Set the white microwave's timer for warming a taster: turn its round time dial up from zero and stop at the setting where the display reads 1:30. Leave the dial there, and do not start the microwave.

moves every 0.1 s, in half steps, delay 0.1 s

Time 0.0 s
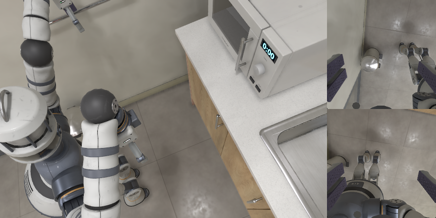C564 R451648295500600500548500413120e443624237 L385647421500600500549500413120e378619361

hold
R506502505498498496500
R513506512492494491500
R527510525486490485500e490488540
R541512535479484477500e484484558
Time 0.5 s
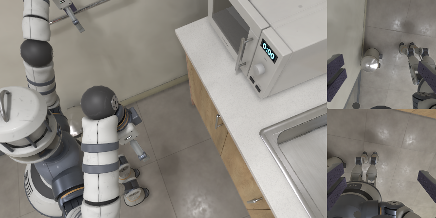C564 R453649297505600495551493414120e442623241 L385647421500600500549500413120e378619361

R554514548476482472500
R562516554475480469500
R568520560477480471500
R569520558478480469500
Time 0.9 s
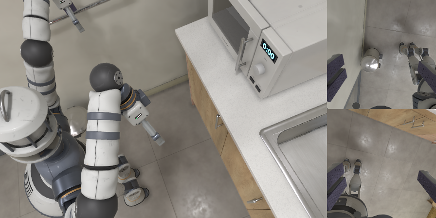C564 R465652307525595481558470424120e440622256 L385647421500600500549500413120e378619361

R570520560478478469500
R570518560478478469500e499518572
R570518560478478469500e500524567
R570518560479476467460
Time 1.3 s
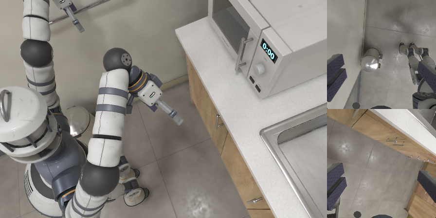C564 R478655319546585473560448439120e439625271 L385647421500600500549500413120e378618360

R572520558479476467460
R572518558481474469460
R573518556481474469500
R574518558481472469500
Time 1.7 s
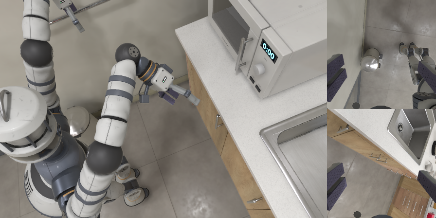C564 R492659330566569471556429457112e438631282 L385647421500600500549500413120e378619360

R574518558483472470460e508536536
R574518555484472471478e513536530
R575518553485470469500e515534524
R578518553485468469500
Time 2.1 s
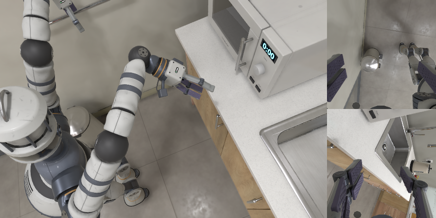C564 R506663341583551477546415475068e439638290 L385647421500600500549500413120e378619360

R579520551486468472500
R579516548487468473500
R576516541489466474500
R574516535491464476500
